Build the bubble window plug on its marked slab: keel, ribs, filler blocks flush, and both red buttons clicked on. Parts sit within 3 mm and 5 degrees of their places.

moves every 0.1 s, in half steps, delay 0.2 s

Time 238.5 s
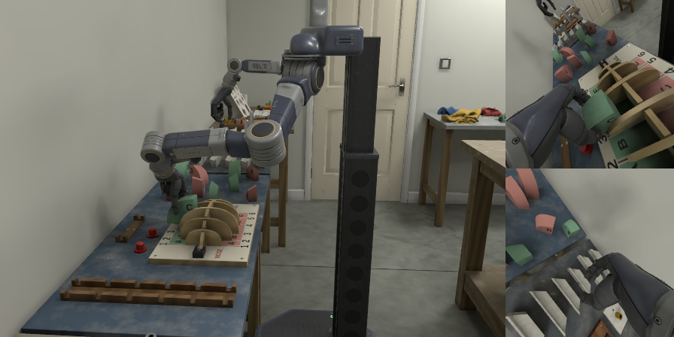C516 R468588760525597507407526475027t515526625i523568626m507568626r490540566l479539560e556534766 L444624572506600499492499400048t515487625i524424625m506424625r490458556l478458550e509565528

Lt501487499r500499500
hold
hold
hold
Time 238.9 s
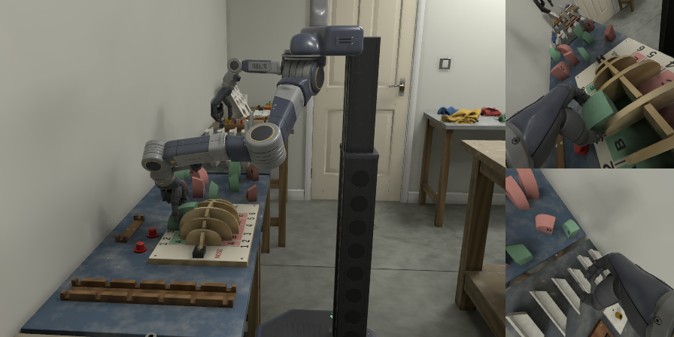C516 R468588761525597507407526475027t515526625i523568626m507568626r490540566l479539560e556534766 L444627572505600499492499400048t515487625i524424625m506424625r490457556l478458550e509566529

Lt501494500i500503500m500503500
Lt499500500i500501500m500501500
Lt500501500i500498500m500498500
Lt500502500i500497500m500497500
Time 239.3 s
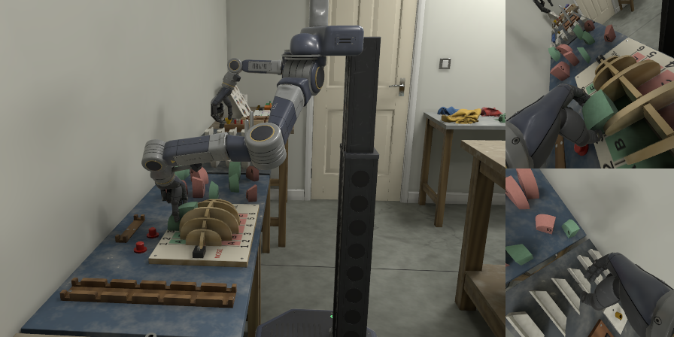C516 R468588761525597507407526475027t515526625i523568626m507568626r490540566l479539560e556534766 L444627572505600499492499400049t516488625i524424626m506424626r490457556l478458550e509566529

Lt500503500i500496500m500496500
L502498500t500507500i500491500m500491500r500501502l500501501
L492494499500500498500t500505500i500491500m500491500r500500504l501502505
L480490499499500494500r500501505l500501504
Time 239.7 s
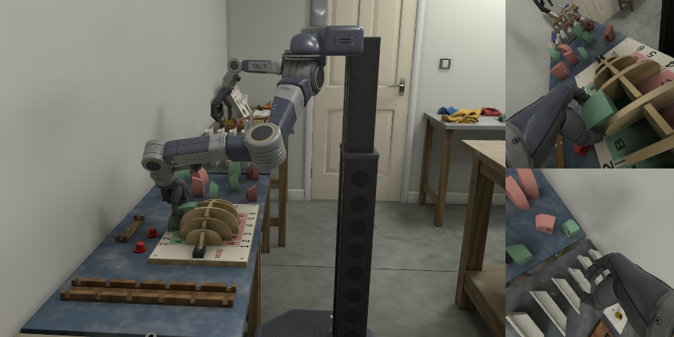C516 R468588760525597507407526475027t515526625i523568626m507568626r490540566l479539560e556534766 L444628572505600499492499400056t515491625i524420626m506420626r490457556l478458550e509566529

L462488502501500492500r500503505l501502504
L451490508500500490500r500503504l500501504
L457504521500500486500t500499500r500502503l501501504
L473520533499500484500r500500502
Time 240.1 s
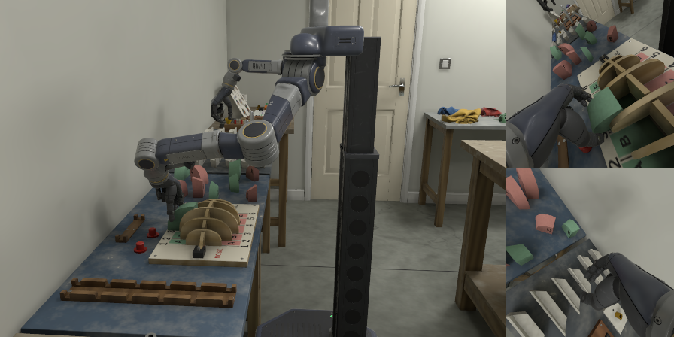C516 R468588760525597507407526475027t515526625i523568626m507568626r490540566l479539560e556534766 L438626573510599499492500400068t515495625i524412626m506412626r490460562l479461555e498563533

L486532539498500484500r500500502
L494538539498500486500l500500501
L502528528498500490500r500499501
L508514513
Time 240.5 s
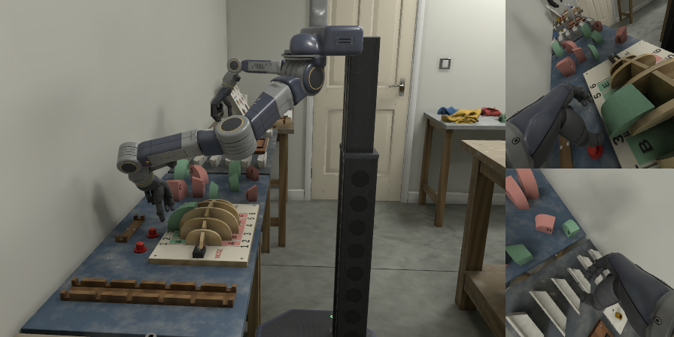C516 R468588761525597507407526475027t515526625i523568626m507568626r490540566l479539560e556534766 L432631580523597498492500400067t515494625i524412626m506412626r490460565l479461559e487564543

L519504503500500500500e507500491
L530500497
L536498494
L538500496
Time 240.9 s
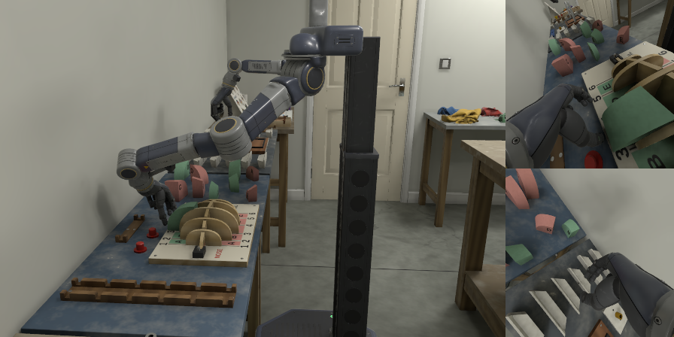C516 R468588761525597506407526475027t515526625i523568626m507568626r490540566l479539560e556534766 L435634583526597497492500400067t515494625i524412626m506412626r490459566l479461559e489564542

L538500496
L534498497
L526500498
L518500497
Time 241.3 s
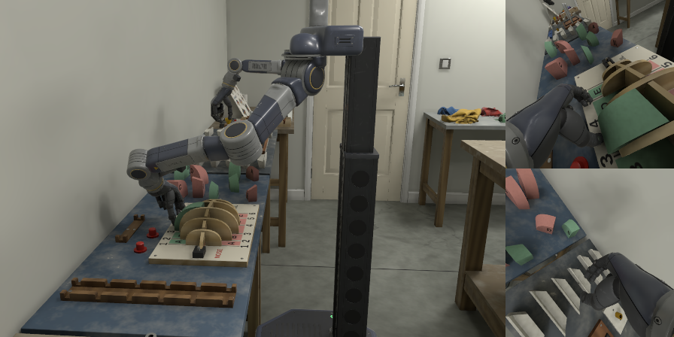C516 R468588761525597506407526475027t515526625i523568626m507568626r490540566l479539560e556534766 L443634582525597498492500400067t515494625i524412626m506412626r490459566l479461559e496567537

hold
Lt500500499
hold
hold
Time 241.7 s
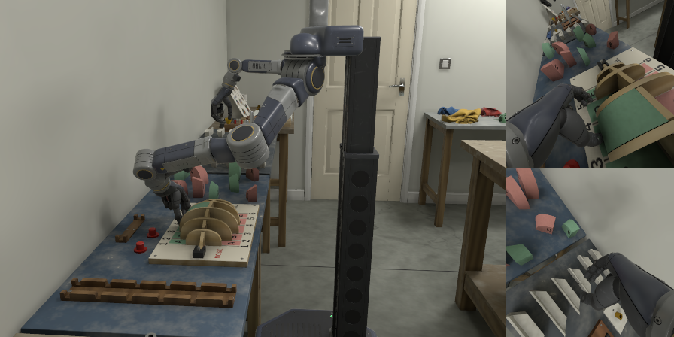C516 R468588761525597507407526475027t515526625i523568626m507568626r490540566l479539560e556534766 L445634582526597498492500400067t515494625i524412626m506412626r490459566l479461559e498567537

R499504484501496504500t500497500i501503500m500503500 L494494501t501501500
R492512465503492508500t500489500i501512500m500512500 L488486498500498500500
R484522436504488512500t500483500i500517500m500517500 L489460483498490502500e503478481
R476530411505482517500 L494430464495476505500
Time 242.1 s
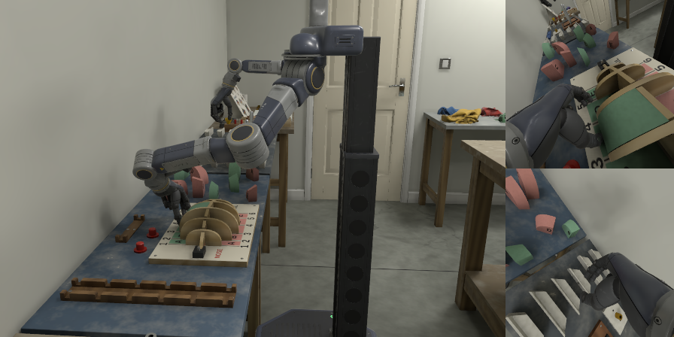C516 R467589758523597507407524473030t515524625i524569626m507569626r490540566l479539560e556536766 L444633582526597498492500400067t515494624i524412626m506412626r490459566l479461559e496567537

R473536395505478521500e483534497 L504412437489458508500
R474538389504478524500e479536495 L513408413485444510500
R474538389504476524500e473542494 L517416402483436511500
R471540391502476524500e466550491 L517424400481432509500
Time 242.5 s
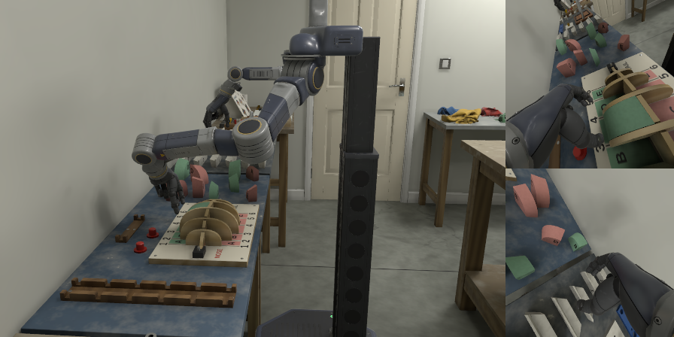C516 R461597739509599513409513461061t515509625i523585626m507585626r490540566l479539560e553543765 L443618572522598497516494401068t515495624i524412626m506412626r490459566l479461559e509560525

R469542392500476524500 L515428402481432505500
R469542394500478524500 L513430403480432501500
R472550399499478522500 L513432405480434499500e553444475
R475556407499480520500 L513436413482440499500
